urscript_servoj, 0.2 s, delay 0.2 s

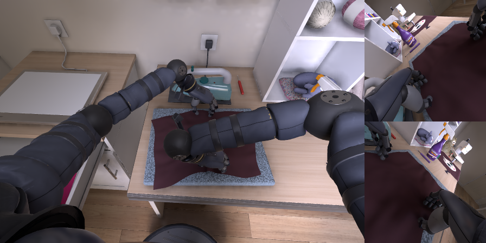R joints 83 -2 -113 103 -109 105 -10, 389 0 777, 0 1 -100, 48 -88 -1, 38, tips 16 29 123, 21 82 125, 4 83 124, -12 84 121, -27 85 110. L joints 56 20 -55 65 80 -69 -51, 609 64 777, 0 1 -100, -18 98 1, 40, tips 16 -29 123, 21 -83 126, 4 -84 125, -13 -86 122, -27 -88 109. Torso joints 631. Base. Head 15 52. Camera 121 19 1335, 59 16 -79, 26 -97 0
servoj([1.4560, -0.0273, -1.9743, 1.7937, -1.9011, 1.8379, -0.1785]) # right
rq_move(153) # right
set_thumb([0.016, 0.029, 0.123]) # right
set_index([0.021, 0.082, 0.125]) # right
set_middle([0.004, 0.083, 0.124]) # right
set_ring([-0.012, 0.084, 0.121]) # right
set_little([-0.027, 0.085, 0.110]) # right
servoj([0.9787, 0.3543, -0.9579, 1.1293, 1.3962, -1.2074, -0.8892]) # left
rq_move(150) # left
set_thumb([0.016, -0.029, 0.123]) # left
set_index([0.021, -0.083, 0.126]) # left
set_middle([0.004, -0.084, 0.125]) # left
set_ring([-0.013, -0.086, 0.122]) # left
set_little([-0.027, -0.088, 0.109]) # left
set_torso([0.631])
set_base([0.000, 0.000, 0.0000])
set_head([0.2604, 0.9091])

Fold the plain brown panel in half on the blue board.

servoj([1.4488, -0.0258, -1.9758, 1.7896, -1.9039, 1.8241, -0.1837]) # right
rq_move(110) # right
set_thumb([0.015, 0.010, 0.124]) # right
set_index([0.021, 0.084, 0.125]) # right
set_middle([0.004, 0.085, 0.125]) # right
set_ring([-0.012, 0.085, 0.122]) # right
set_little([-0.027, 0.086, 0.110]) # right
servoj([0.9802, 0.3509, -0.9630, 1.1164, 1.3911, -1.2113, -0.8917]) # left
rq_move(110) # left
set_thumb([0.015, -0.011, 0.124]) # left
set_index([0.021, -0.084, 0.126]) # left
set_middle([0.004, -0.085, 0.125]) # left
set_ring([-0.013, -0.085, 0.122]) # left
set_little([-0.027, -0.086, 0.110]) # left
set_base([0.000, 0.000, 0.0002])
